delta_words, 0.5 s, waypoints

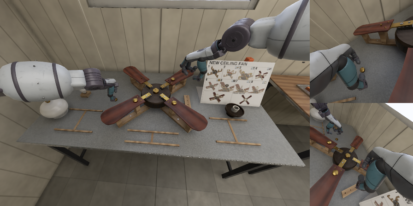R 188 346 494, -1 100 1, -65 -1 76, 16, tips 24 33 134, 25 84 136, 9 54 93. L -271 525 538, 0 100 2, 7 2 -100, 23, tips 24 -28 133, 25 -89 135, 9 -54 93. Base. Camera 621, 0 75 67, 100 0 0

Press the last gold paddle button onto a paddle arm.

R down 1 away 1 tipleft 1 close 1t500500500i500500500m500500500 L left 58 down 62 away 32 tipaway 2 cw 13 open 1t500500501i500500500m500500500 B500500500
